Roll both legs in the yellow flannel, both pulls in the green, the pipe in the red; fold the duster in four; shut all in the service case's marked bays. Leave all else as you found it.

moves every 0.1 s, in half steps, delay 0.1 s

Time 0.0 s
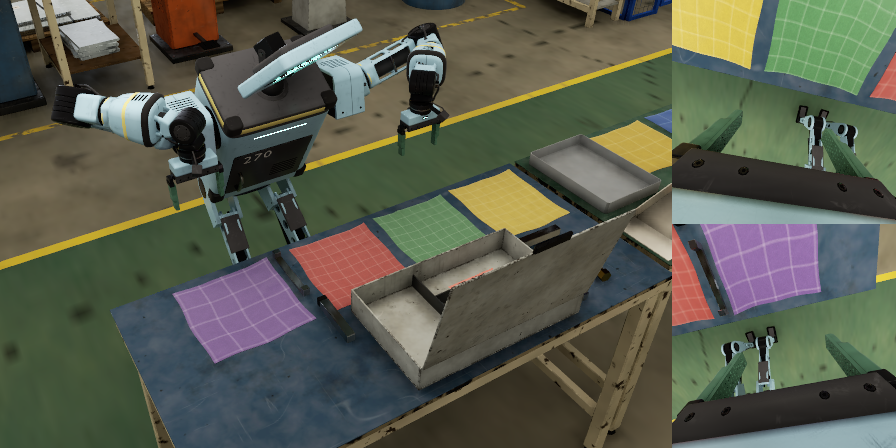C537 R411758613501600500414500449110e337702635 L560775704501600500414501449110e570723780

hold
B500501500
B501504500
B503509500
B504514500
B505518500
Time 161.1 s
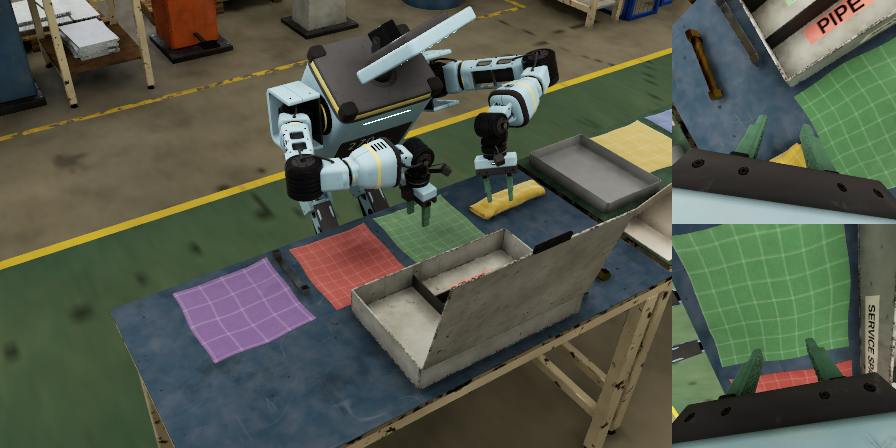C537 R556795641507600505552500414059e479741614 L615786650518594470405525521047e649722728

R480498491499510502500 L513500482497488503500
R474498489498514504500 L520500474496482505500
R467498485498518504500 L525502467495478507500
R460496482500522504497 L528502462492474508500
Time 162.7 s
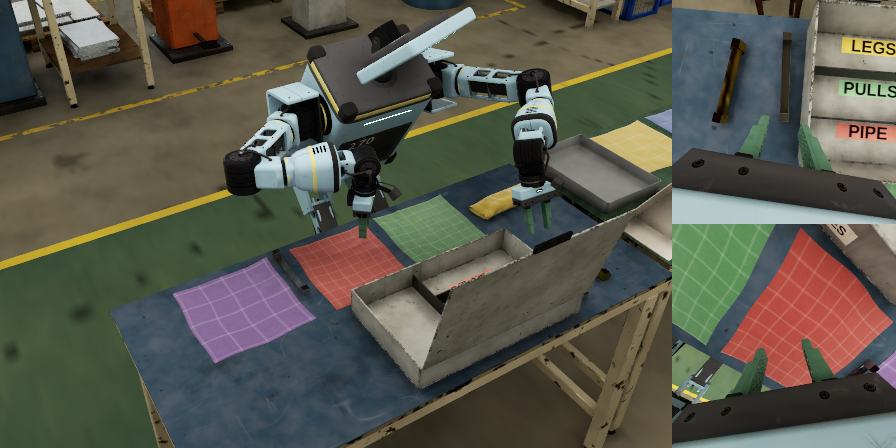C537 R515792623500600500479500402048e438741619 L638790618520592467409505459041e642732711

R449504477500526500500 L522520460496488505500e480516471
R446506478500528500497 L523520464495488502500e480518471
R444506477500528500500 L521518468495490502500e481516474
R444506477500528500500 L518520469497492503500
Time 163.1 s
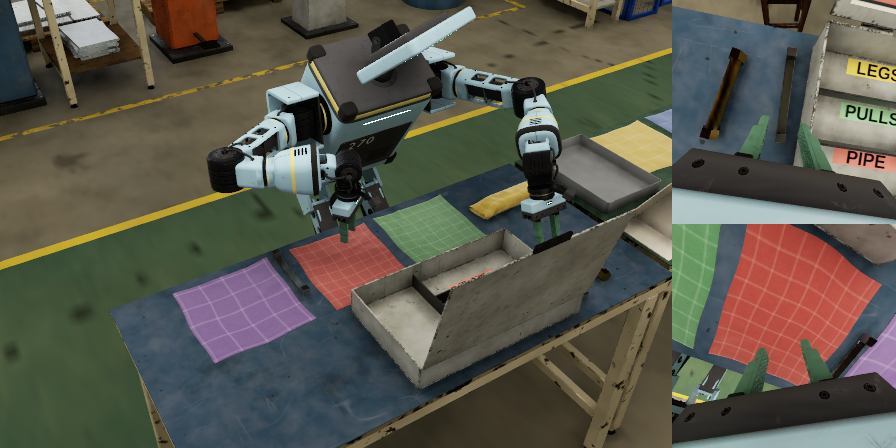C537 R505793619500600500461500408045e429742624 L642794611521592466412502452041e638735706

R443506477500530500500 L517516472497492501500
R443508477499530502497 L512516479497494501500
R443508477499530502500 L507508484497496501500
R444510479500528500500 L506506492
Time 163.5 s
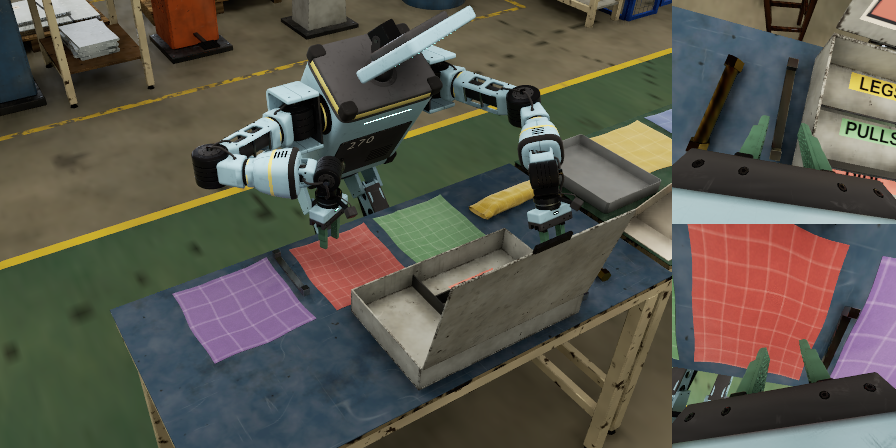C537 R490795613500600500439500421042e416744633 L646798605521591465415499447041e634740701

R445510480500528500500 L502502495500498500500
R448508479500526500497 L501500498
R450508480500524500500
R453508482500524500500
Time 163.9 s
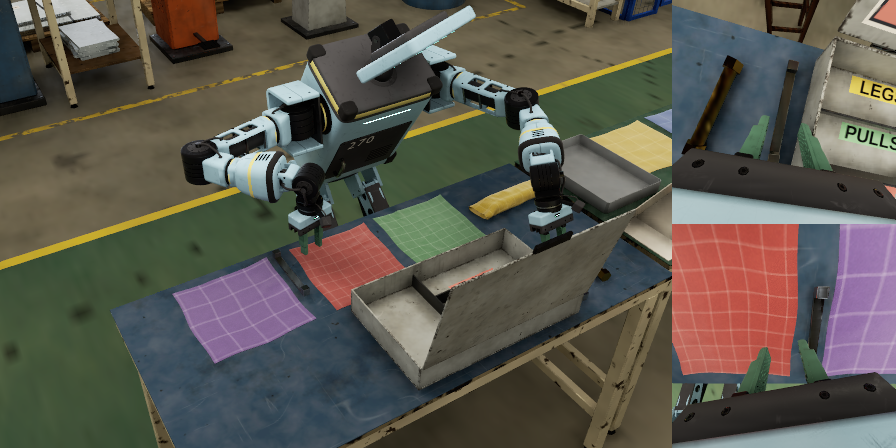C537 R479797609500600500425500434039e408745640 L646798605521592466416499446041e633740700

R459508484500522500500
R465506485500518500500
R471506487499514502500
R475504491499512502500
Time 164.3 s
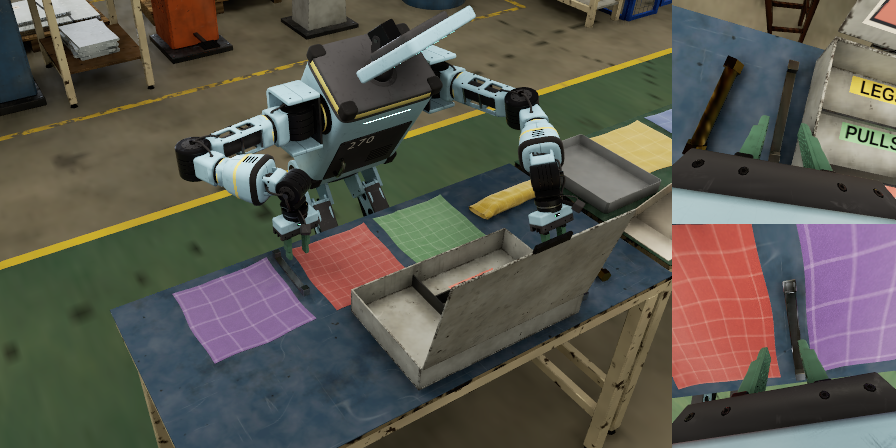C537 R471798606500600500416500446039e404746645 L646798605521591466416499446041e633740700

R483504495500508500500
R489502495500506500500
hold
hold
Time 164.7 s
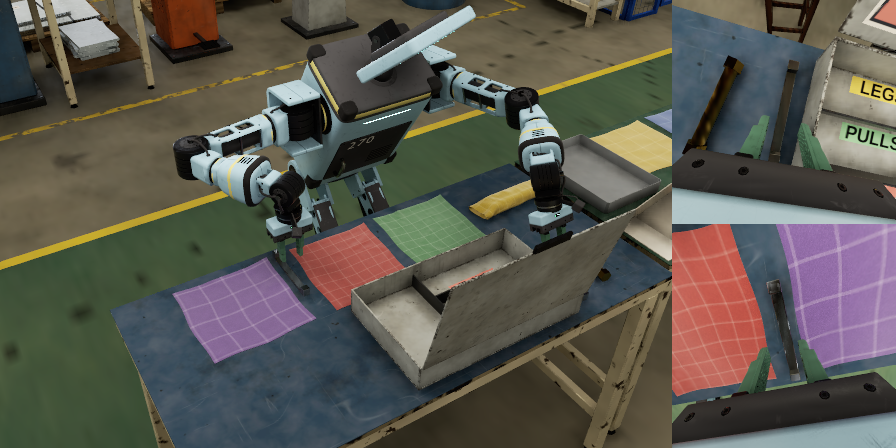C537 R468799605500600500413500450039e403746646 L646798605521591466416499446041e633740700

hold
R500504500500500500497 L500504500502500501500
R497510501 L500510500505500504497
R495518502500502500500 L499518497508500506500
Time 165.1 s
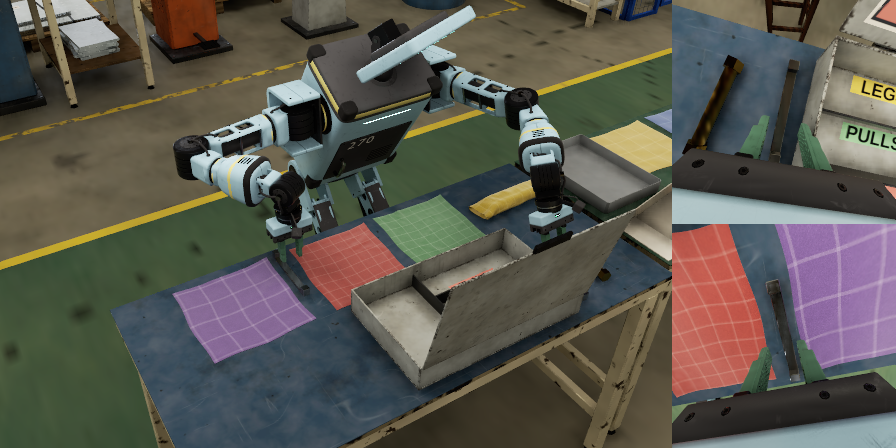C537 R468800605500600500413500450036e403746646 L646799605520592467416499446039e632741699

R495522502 L499526497511500505500
R495526502500502500500 L498530499513502506500
R495530502500502500500 L498528499510502507500
R496528500500502500497 L498528499508500506500
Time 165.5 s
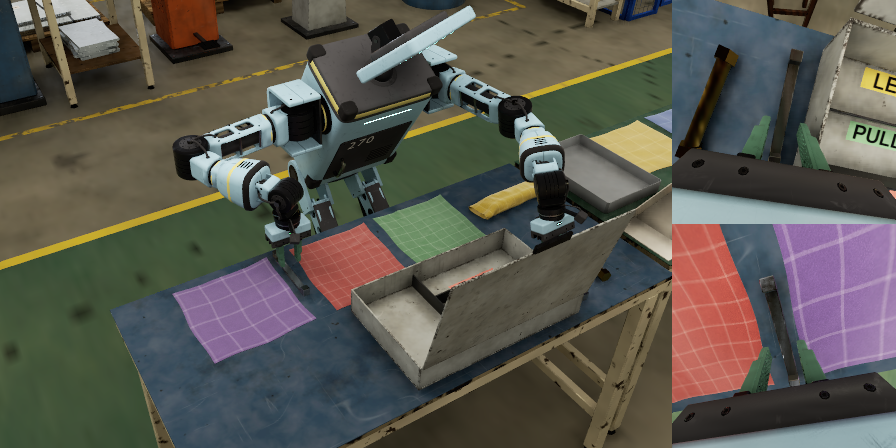C537 R466805605499600500413500451036e402747647 L646804605516595474415499447038e627744695

R497524501 L501526498507500503497
R497522501 L499524497504500502500
R500520500 L499518497
R500520500 L502518501
